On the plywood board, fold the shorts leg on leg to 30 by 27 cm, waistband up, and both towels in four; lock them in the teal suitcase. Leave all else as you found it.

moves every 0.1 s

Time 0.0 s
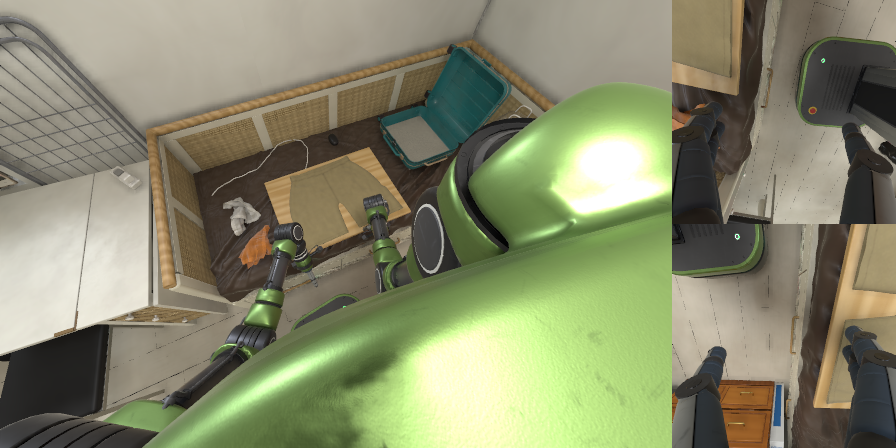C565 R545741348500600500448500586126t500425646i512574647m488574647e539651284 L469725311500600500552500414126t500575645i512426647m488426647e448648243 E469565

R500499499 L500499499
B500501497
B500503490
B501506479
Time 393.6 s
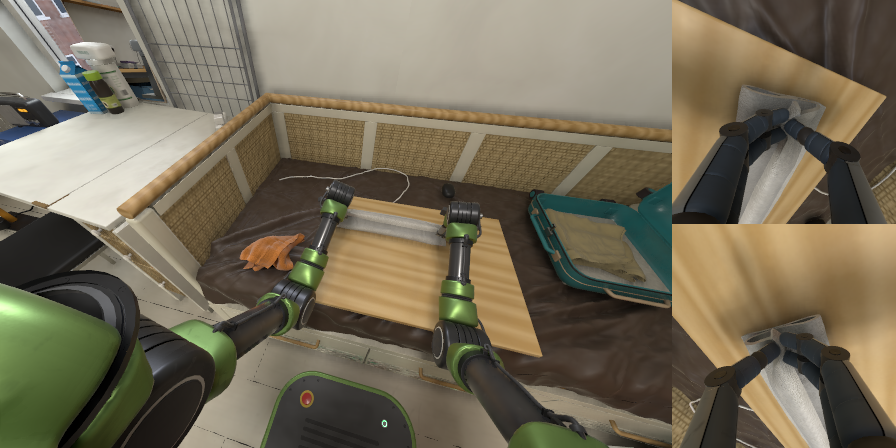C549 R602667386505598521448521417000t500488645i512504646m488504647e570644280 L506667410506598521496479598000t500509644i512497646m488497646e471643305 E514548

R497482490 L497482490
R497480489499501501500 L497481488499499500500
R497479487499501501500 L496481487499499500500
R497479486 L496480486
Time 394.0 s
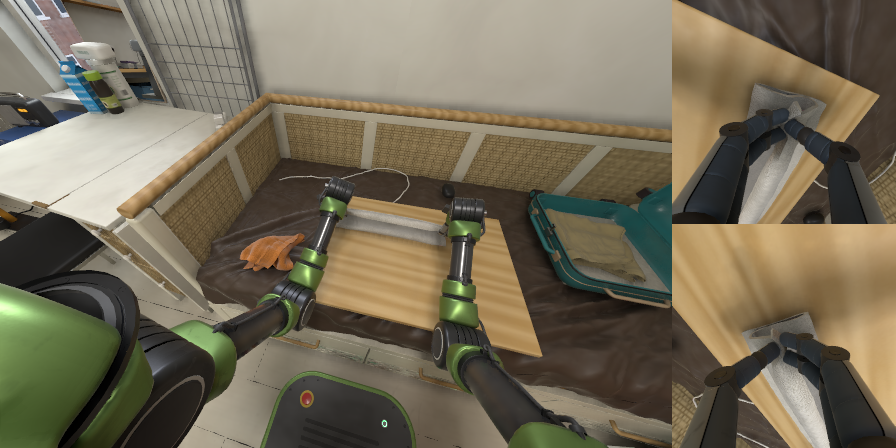C549 R601661383505598520447519418000t500488645i512504646m488504647e570644280 L505661406506598520495480598000t500509644i512497646m488497646e471643304 E514548

R496480484499501501500 L495480485499499500500
R496480483499501500500 L495480483
R496481482499501500500 L495481482499499500500
R496481482499501500500 L495482482499499500500
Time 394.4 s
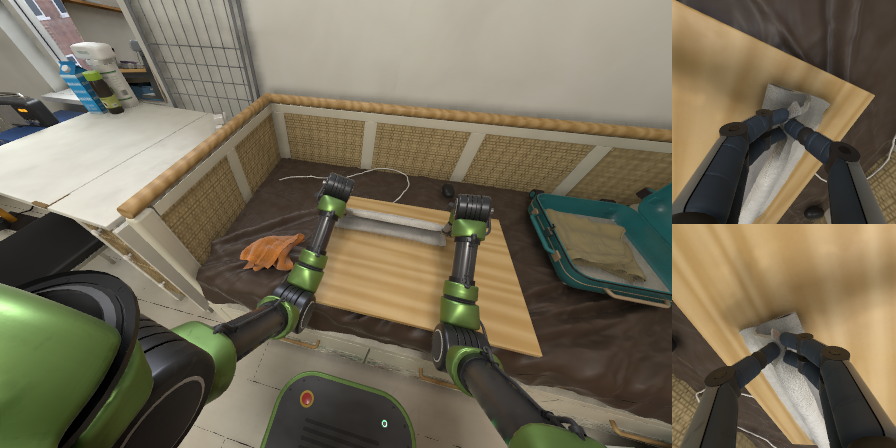C549 R600655378504598519446519418000t500488645i512504646m488504647e569645279 L504655401506598519494481598000t500509644i512497646m488497646e471644303 E514548

R495483482 L495483482499499500500
R495484482499501501500 L495484482
R496486482 L496486483499499500500
R496487483 L496487484
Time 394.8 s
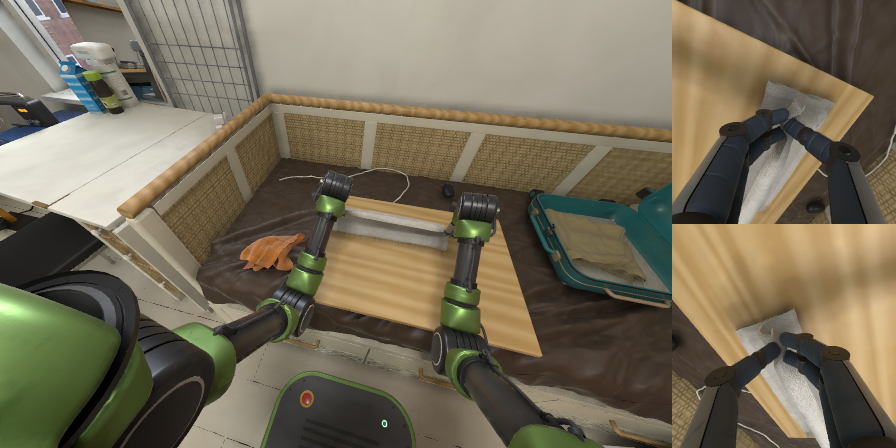C549 R598650372504598518445518418000t500488645i512504646m488504647e569646277 L502650396506598519493482598000t500509644i512497646m488497646e471645301 E514548

R497489484 L496489485
R497490487 L496490487
R498493491 L497493491
hold
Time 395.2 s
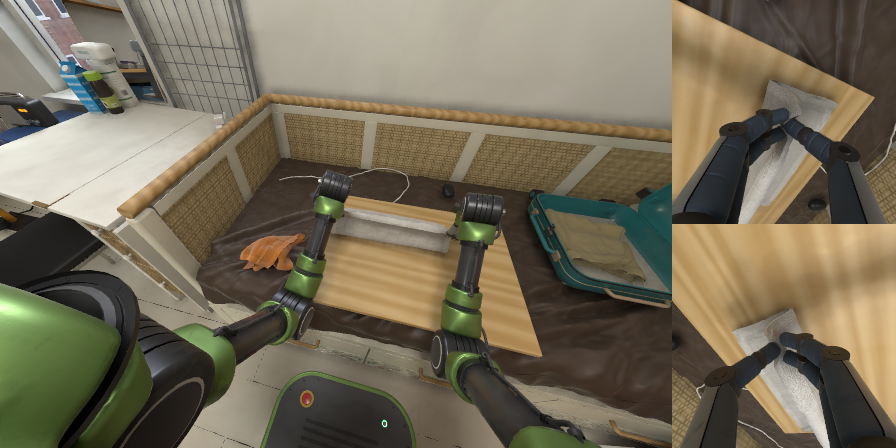C549 R597647368504598518445517418000t500488645i512504646m488504647e569647276 L501647392506598518493482598000t500509644i512497646m488497646e471646300 E514548

hold
L500499499
hold
R500499499
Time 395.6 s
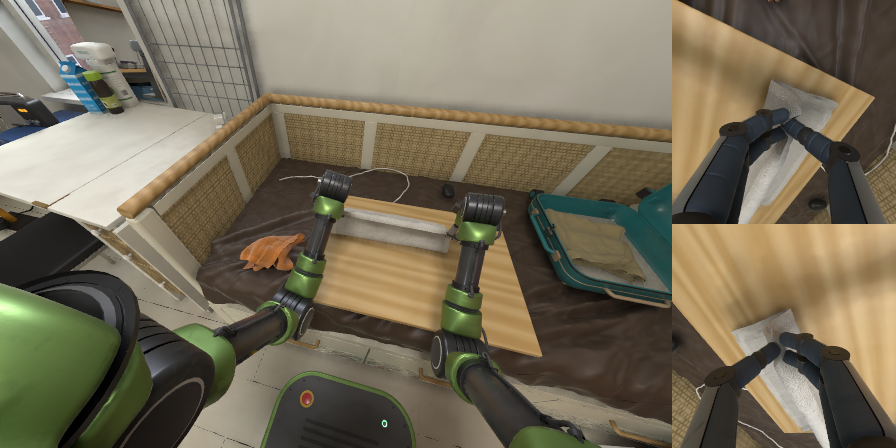C549 R597647367504598518445517418000t500488645i512504646m488504647e569647276 L501647391506598518493482598000t500509644i512497646m488497646e471646300 E514548

hold
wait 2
R501501503499501500500 L500501504499500500500
R502502508 L501502508498500500500
R503504513498500501500 L502504513
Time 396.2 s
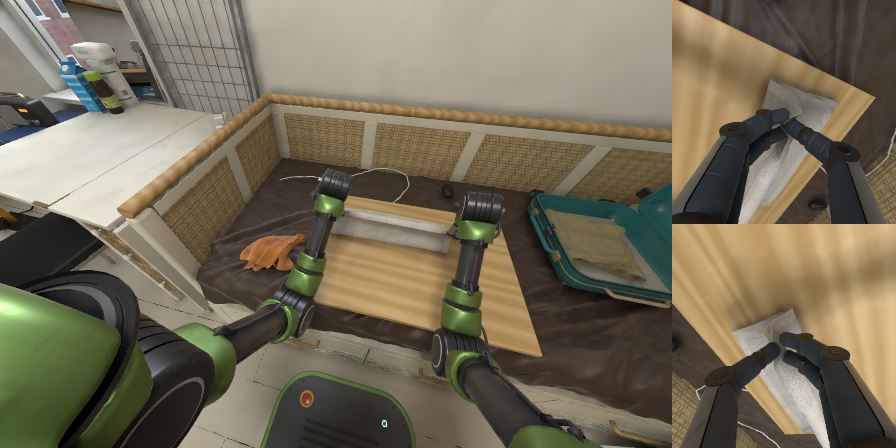C549 R598647369504598517444516419000t500488645i512504646m488504647e569646277 L502647393506598517493484598000t500509644i512497646m488497646e471645301 E514548

R504505516 L503506515498500500500
R504506517498499501500 L504507517498501500500t500475485
R505508518498499501500 L504508518497501499500
R505510519498499502500 L504510519497501499500
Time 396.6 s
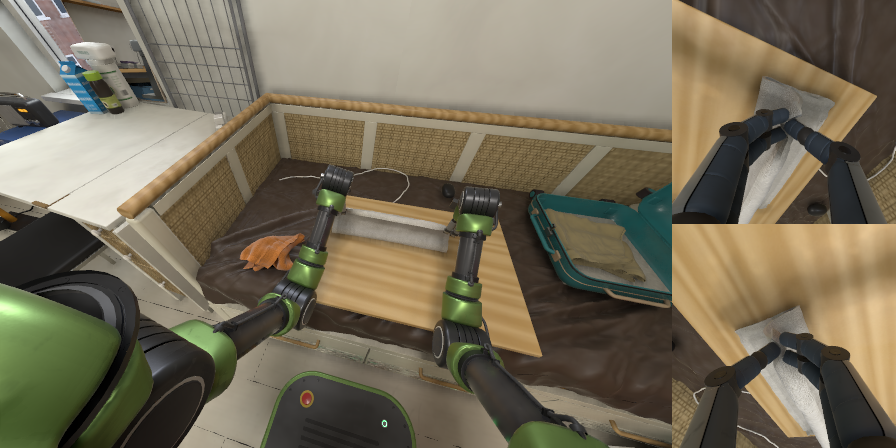C549 R599650375502599515445513418000t500488645i512504646m488504647e570643280 L503650398506599514494487599000t500509644i512497646m488497646e472642305 E514548

R505512520498499502500 L504512519497501500500
R505513519498499502500 L504513519497501500500
R505513518 L504514518497501500500
R504515517498499501500 L504515517
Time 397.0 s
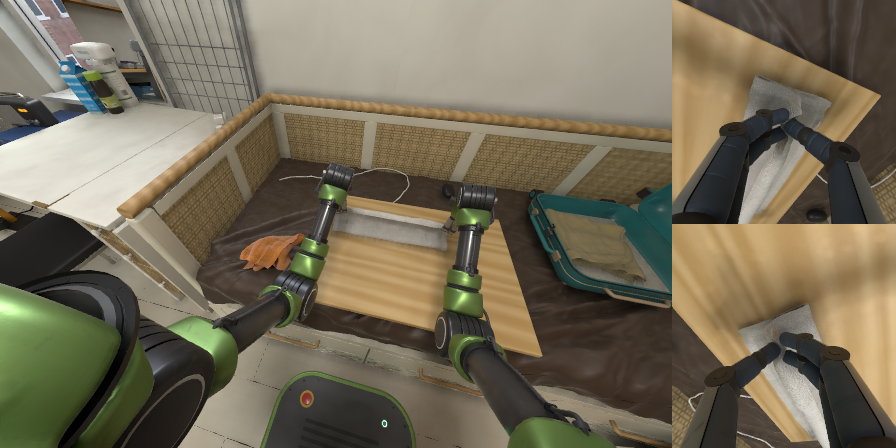C549 R600654381500599512446510417000t500488645i512504646m488504647e571640284 L504654404506599510495490599000t500509644i512497646m488497646e472639309 E514548

R504516516 L504516516498501500500
R504517515 L503516515
R504517514499499501500 L503517513499501500500
R503516512 L502517511
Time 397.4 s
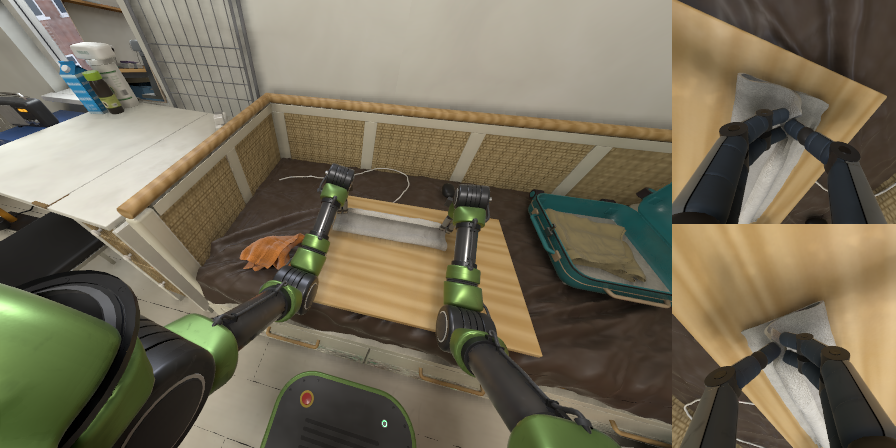C549 R601659385499599511446509416000t500488645i512504646m488504647e572638287 L506659409506599508496492600000t500509644i512497646m488497646e473637312 E514548

R503516510 L502516510499501499500
R502515508 L501515508
R502513507499500500500 L501513507
R501509504 L500509504
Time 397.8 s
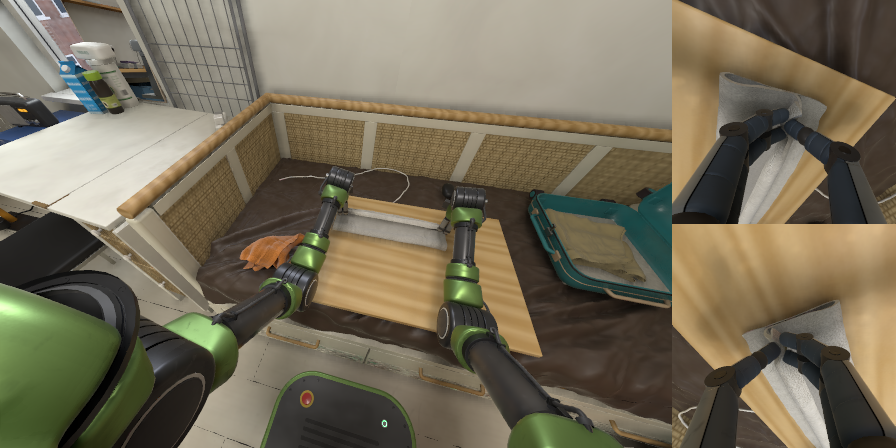C549 R602665389498600509447507416000t500488645i512504646m488504647e573636288 L506665412507599507497493600000t500509644i512497646m488497646e473635313 E514548

L500504502500500500500
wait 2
R500499499
hold
R500499500501500500500t500525487i500482490m500481489 Lt500478487i500518489m500518490
Rt500509495i500498497m500498496 L500499500t500494495i500501496m500501496
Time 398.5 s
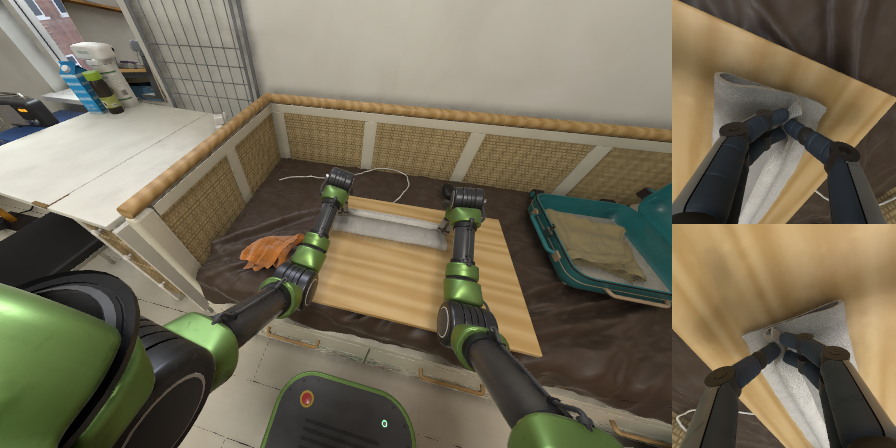C549 R602666389498600509447507416000t500488645i512504646m488504647e573636289 L506666413507600507497493600000t500509644i512497646m488497646e473635313 E514548

R500499501t500491500i500517500m500516499 L500499501t500513501i500482500m500482500
Rt500483501i500522500m500522500 Lt500520502i500478501m500478501
R501499502t500480502i500524501m500524501 L500499502t500523503i500475501m500475501
R501499504t500488501i500514500m500514500 L501499504t500513502i500485501m500486501
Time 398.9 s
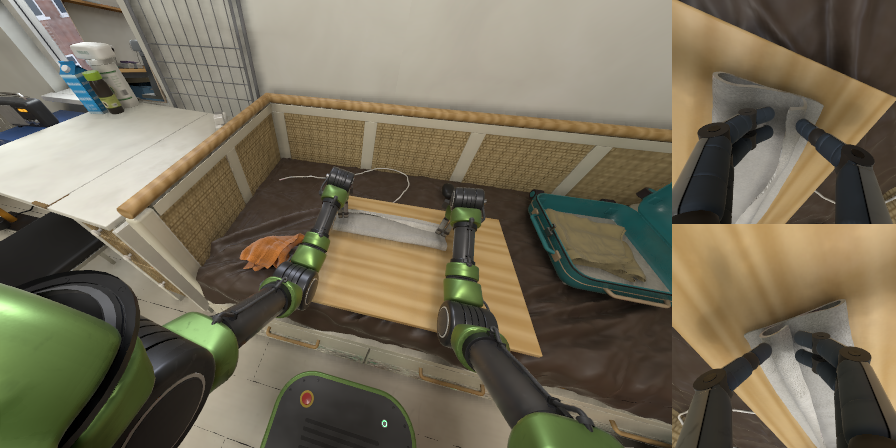C549 R602666390498600510447507416031t500475645i512523646m488523646e573636289 L506666413507600507497493600030t500525645i512478646m488478646e473635314 E514548

R502499506t500496500i500505500m500505500 L501499507t500504500i500494500m500494500
R502499508 L502499508
R502498508t500501500 L502499508
R502498509 L502499508
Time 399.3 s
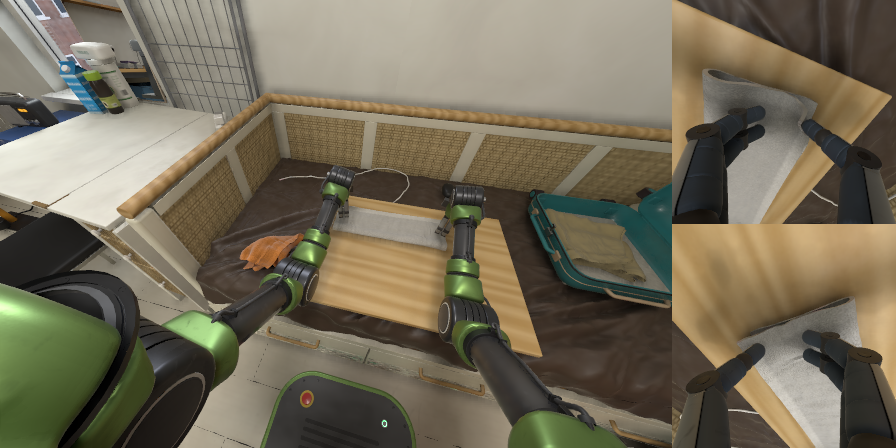C549 R603666392498600510447507416041t500470645i512528646m488528646e574634291 L507666415507600507497494600041t500529645i512472647m488472646e474633316 E514548

R501499508 L502499508
R501499508 L502499509
R502499508 L502499508
R502499508 L502499508
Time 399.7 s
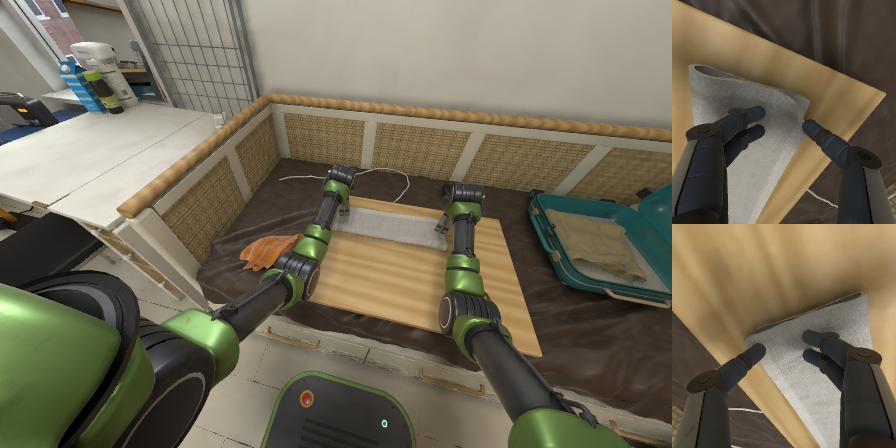C549 R604666395498600510447507416040t500471645i512528646m488528646e574631293 L508666418507600507497494600041t500529645i512472647m488472646e474630318 E514548

R502497507 L502496507
R501493506 L501494505
R501487504 L500488503
R500482501 L500482501
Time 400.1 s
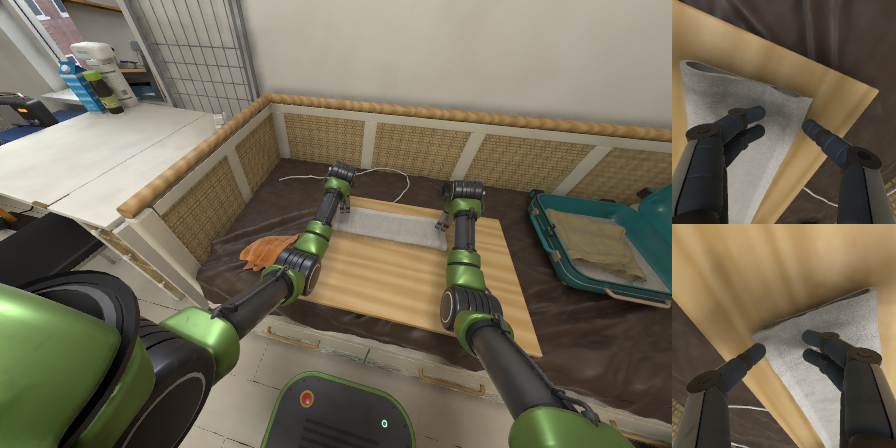C549 R604665397498600510447507416040t500471645i512528646m488528646e574629295 L508665420507600507497493600041t500529645i512472647m488472646e475628320 E514548

R500477500 L500477500
R500475499 L500475500
R500474500 L500474499
R499474499 L500474499
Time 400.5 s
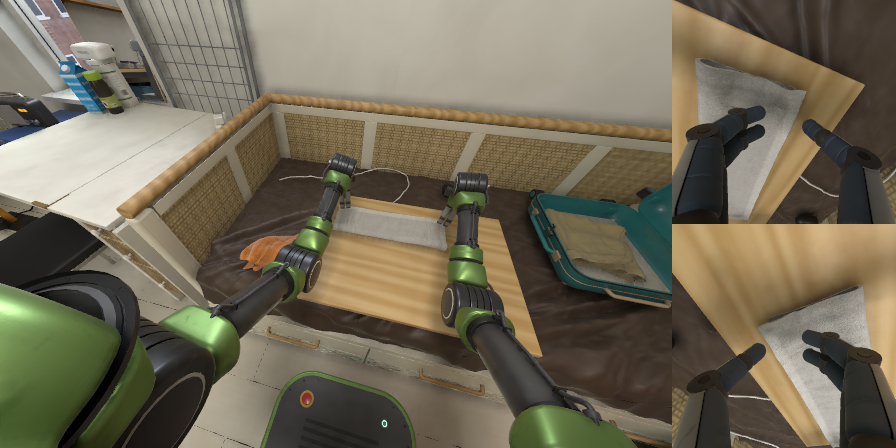C549 R604657397498599510447507416040t500471645i512528646m488528646e575627296 L508657421507599507496493600041t500529645i512472647m488472646e475626321 E514548

R499478499 L500478499
R499485499
L499493499
hold
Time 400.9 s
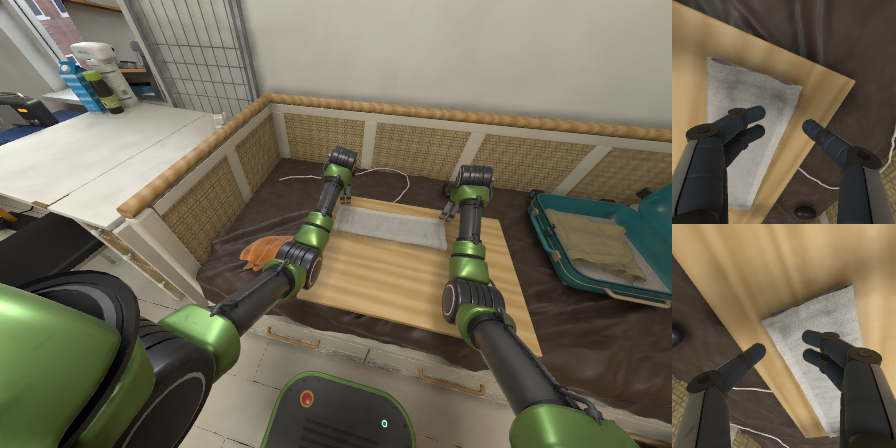C549 R604652397498600510447507416040t500471645i512528646m488528646e575626298 L508652421507599507497493600041t500529645i512472647m488472646e476624322 E514548

hold
hold
R500500498501503501500t500498500i500502500m500502500 L495497497500499500500
R500500497501507501500 L490495495500498501500
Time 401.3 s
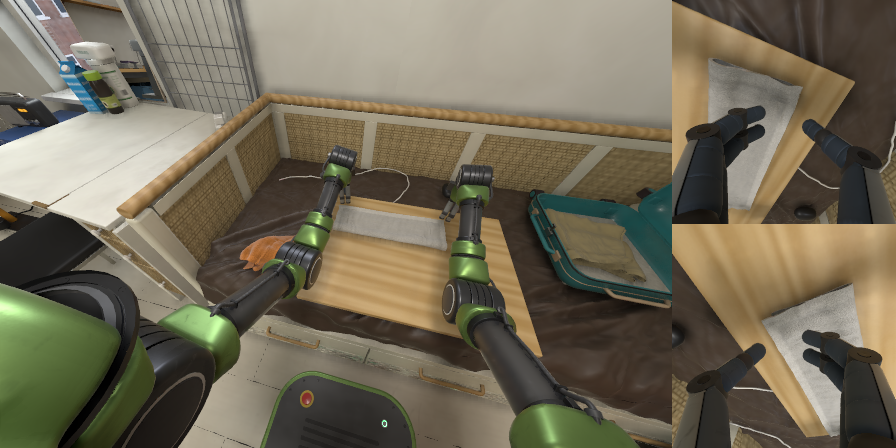C549 R604652397498599510446507416041t500470645i512528646m488529646e575626298 L508652420507600507496493600041t500529645i512472647m488472646e476625322 E514548

R500501496502511502500 L485493493501497501500
R499501496503513502500 L482491492501497501500
R499502495503515502500 L480490490501496501500
R499503494503516503500 L478490489501496501500
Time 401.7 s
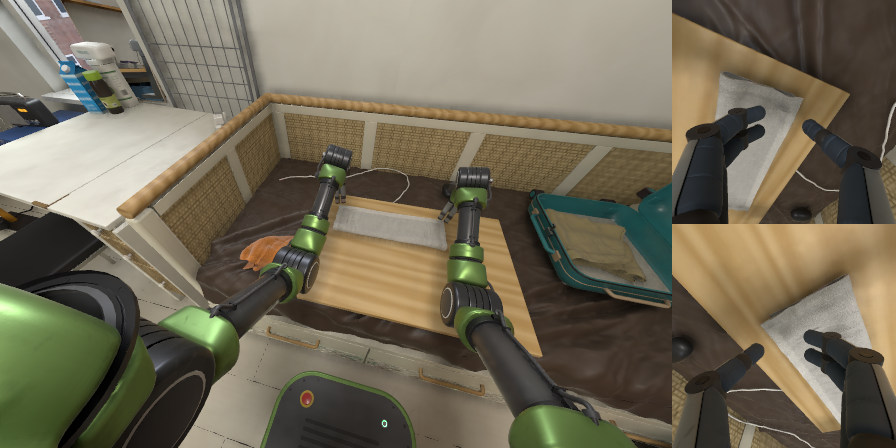C549 R604653396497599513434508425043t500469645i512530646m488530646e574627296 L502649418506600508493492599041t500529645i512472647m488472646e474627321 E514548

R499503494503517503500 L476489488501496501500
R499502494504518503500 L474488488501496501500
R499502494504519503500 L472488487501495502500
R499503493504520503500 L472487487501495502500
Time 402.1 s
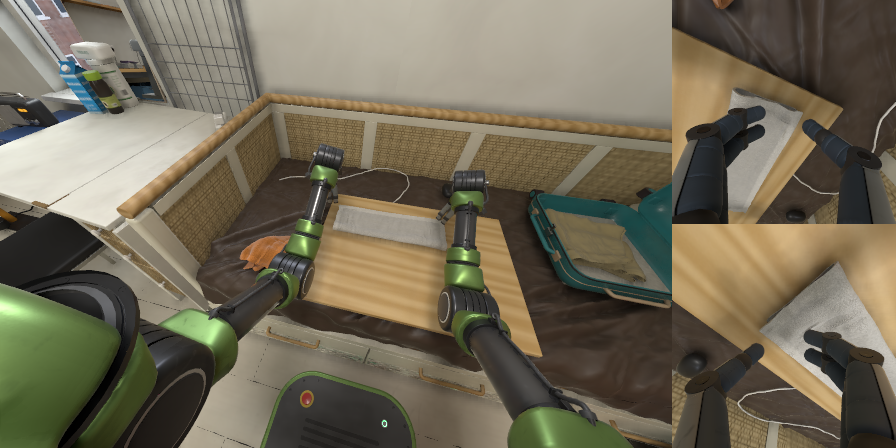C549 R604654394497598518420508441043t500469645i512530646m488530646e573630295 L494646414504599510488491599041t500529645i512472647m488472646e471631318 E514548

R500504493504521503500 L471487487501494502500
R500503493505522503500 L470487486500494502500
R499503493505522503500 L470486486500494502500
R499503492505522503500 L470486486501495502500
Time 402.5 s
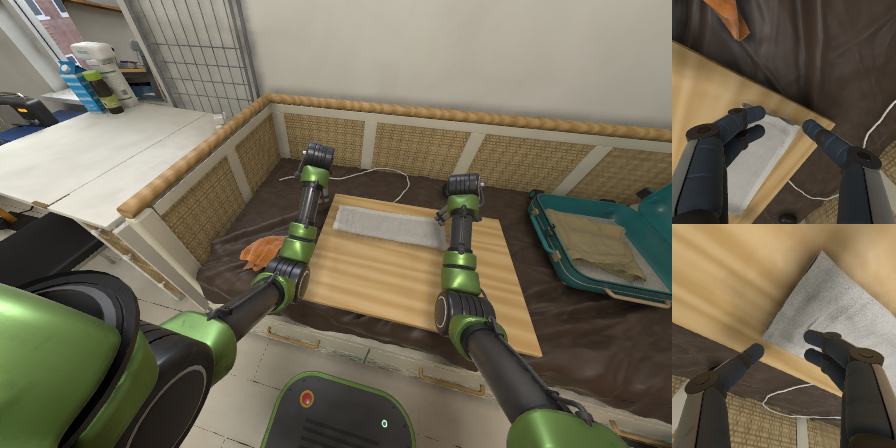C549 R604655393498597524408508462043t500469645i512530646m488530646e572632293 L485641410501599511482490598041t500529645i512472647m488472646e468634317 E514548

R499503492504521503500 L470487486501495502500
R499503493504521503500 L471487486501495501500
R499503494504521503500 L472487487501495501500
R499503494504520503500 L472487487501495502500
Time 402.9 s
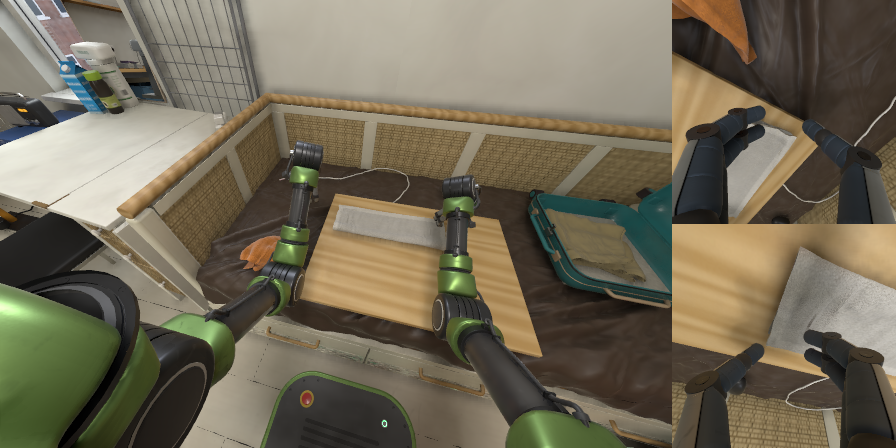C549 R604656391501596528401506485043t500469645i512530646m488530646e570633292 L475637406499599512476488596041t500529645i512472647m488472646e464636315 E514548

R499503494504519503500 L474488488501495502500
R499503494503518503500 L476489488501495502500
R499503494503517503500 L477489489500495501500
R500503495503515503500 L479490490500496501500
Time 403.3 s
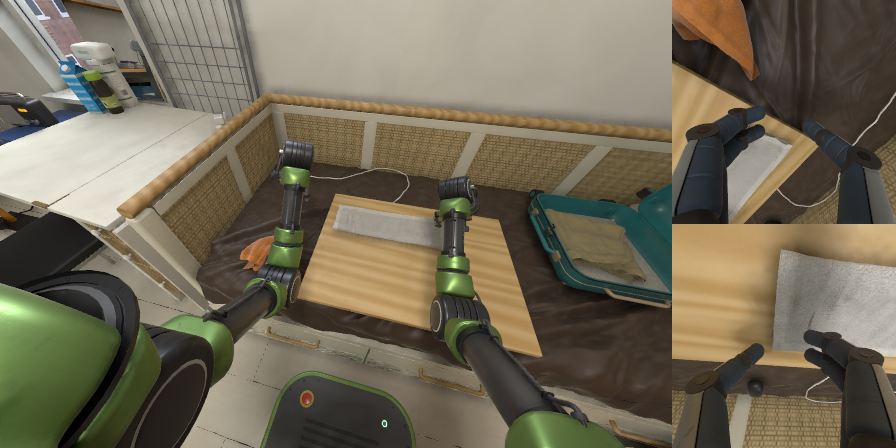C549 R604657389504595531400503503043t500469645i512530646m488530646e569634292 L468634403497599513472487595041t500529645i512472647m488472646e462637314 E514548

R500502495503513502500 L481491491500497501500
R500501495502512502500 L484492492501497501500
R499500497502508501500 L489495494
R499500498 L494497496
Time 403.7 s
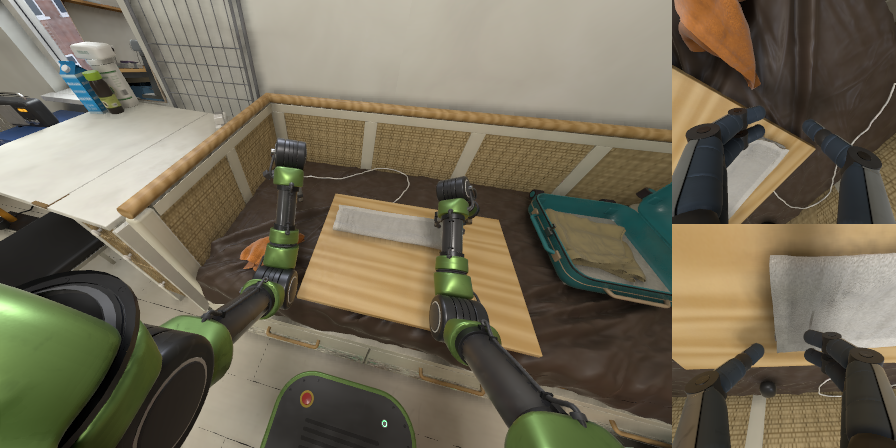C549 R604658388506594534401500517043t500469645i512530646m488530646e569634292 L463632400496599514469486594041t500529645i512472647m488472646e460638314 E514548

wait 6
L501499500
hold
hold
hold
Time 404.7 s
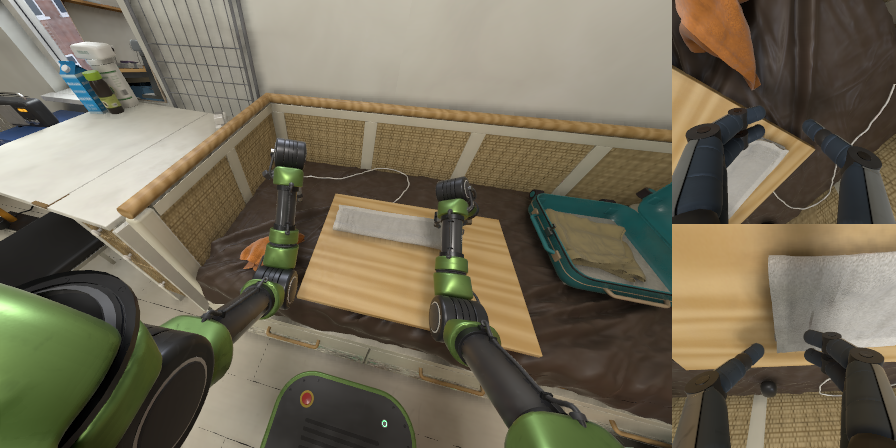C549 R604658388506594534402500517043t500469645i512530646m488530646e568634292 L462632400496599514468486594041t500529645i512472647m488472646e460638314 E514548

R500503500498501502500
R500507500496501503500
R500512501494501505500
R499514502493500506500 L500499499
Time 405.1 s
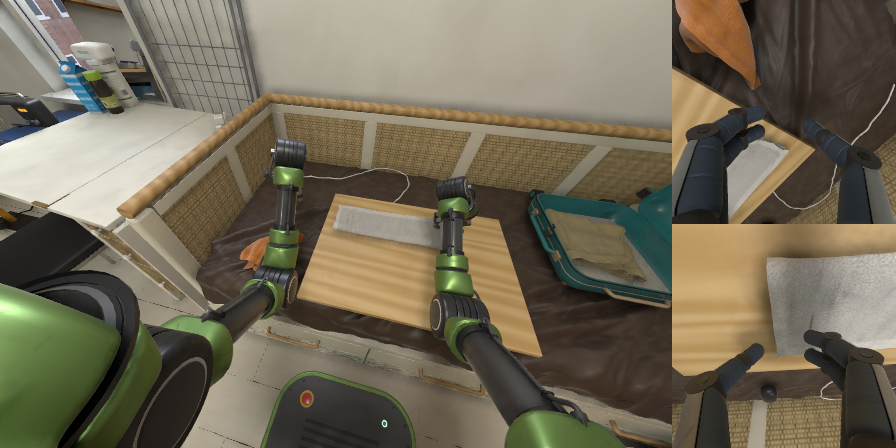C549 R604660388504595531402498518043t500469645i512530646m488530646e569633293 L462632400496599514468486594041t500529645i512472647m488472646e460638314 E514548

R499516502493500506500
R499517502492500507500
R499518502492501507500
R500517502492501507500
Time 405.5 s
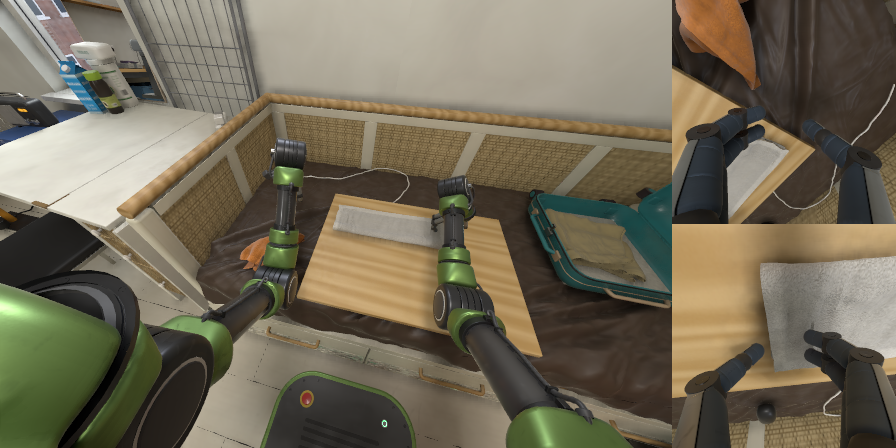C549 R603666389497597522402492519043t500469645i512530646m488530646e571628297 L462632400496599514468486594041t500529645i512472647m488472646e460638314 E514548

R500516502493501506500
R500513501494500505500
R499508501496500503500
hold
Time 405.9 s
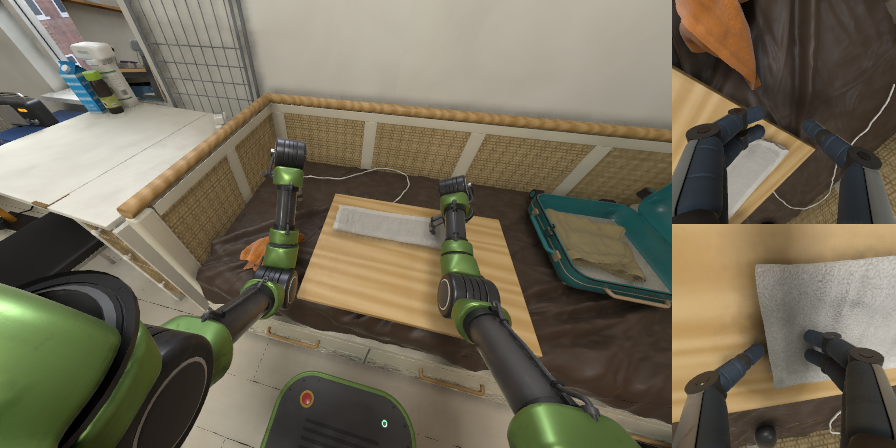C549 R603671389491598515403488520043t500469645i512530646m488530646e573623300 L462632400496599514468486594041t500529645i512472647m488472646e460638314 E514548

hold
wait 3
R500500499
R500501499
R500502499
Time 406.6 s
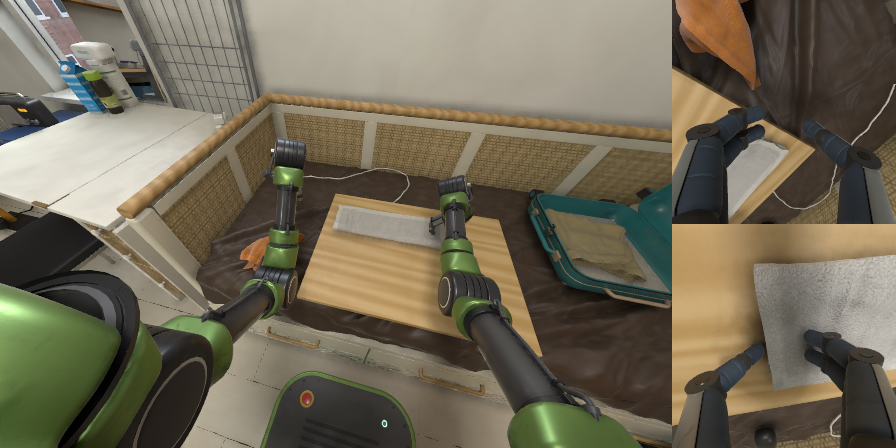C549 R603671390491599514403488520043t500469645i512530646m488530646e573622301 L462632400496599514468486594041t500529645i512472647m488472646e460638314 E514548

R500502499
R500502499
R500502499
R500502499
